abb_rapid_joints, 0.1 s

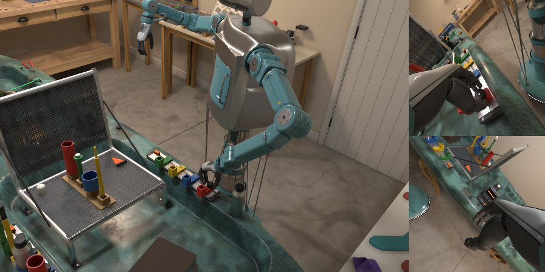R joints 18 71 5 104 85 -97 -25, 363 -459 308, -23 -20 -95, 73 61 -31, 44, tips 15 17 125, 23 76 125, 7 76 126. L joints 15 83 -71 114 85 -10 -43, 239 323 32, -1 1 -100, -55 84 1, 31, tips 15 -24 124, 24 -69 125, 7 -70 126. Torso joints 466. Base. Camera 662 1452 1066, -27 -79 -55, -96 28 6
T_ROB_R: MoveAbsJ [17.9,71.3,4.6,104.2,85.0,-97.1,-24.6], vmax, fine, tool0;
T_ROB_R: g_MoveTo 43.7;
T_ROB_R: Set_thumb [15.1,17.4,124.5];
T_ROB_R: Set_index [23.4,76.1,125.2];
T_ROB_R: Set_middle [6.7,76.2,125.6];
T_ROB_L: MoveAbsJ [15.0,82.8,-70.5,114.1,85.2,-10.2,-42.8], vmax, fine, tool0;
T_ROB_L: g_MoveTo 30.6;
T_ROB_L: Set_thumb [14.8,-23.8,124.1];
T_ROB_L: Set_index [23.7,-69.4,125.4];
T_ROB_L: Set_middle [6.8,-69.5,125.7];
Set_torso [466.3];
Set_base [0.0,0.0,0.0];

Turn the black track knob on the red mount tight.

T_ROB_R: MoveAbsJ [17.8,71.3,4.7,104.2,85.0,-97.1,-24.6], vmax, fine, tool0;
T_ROB_R: g_MoveTo 43.6;
T_ROB_R: Set_thumb [15.2,17.4,124.5];
T_ROB_R: Set_index [23.4,76.3,125.2];
T_ROB_R: Set_middle [6.7,75.9,125.6];
T_ROB_L: MoveAbsJ [6.0,82.8,-62.7,116.1,54.6,-8.6,-8.9], vmax, fine, tool0;
T_ROB_L: g_MoveTo 30.5;
T_ROB_L: Set_thumb [15.1,-24.1,124.0];
T_ROB_L: Set_index [23.6,-69.5,125.4];
T_ROB_L: Set_middle [6.9,-69.4,125.7];
Set_base [0.0,0.1,0.0];
